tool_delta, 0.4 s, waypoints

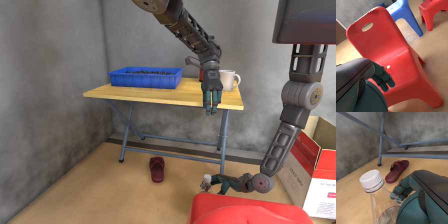R 173 606 658, -78 59 -22, -29 -1 96, 61, tips 16 15 124, 21 91 125, 4 92 125, -12 87 122. L 148 236 687, 0 100 0, -4 0 100, 70, tips 15 -4 124, 24 -89 125, 6 -89 125, -10 -40 66. Base. Camera 740, 0 34 94, 100 0 0

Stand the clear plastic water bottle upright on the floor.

R501500498500501499535t500473499i500515499m500515500r500520500 L500500501500500502499t500500500i500500500m500500500r500500500 B499500500
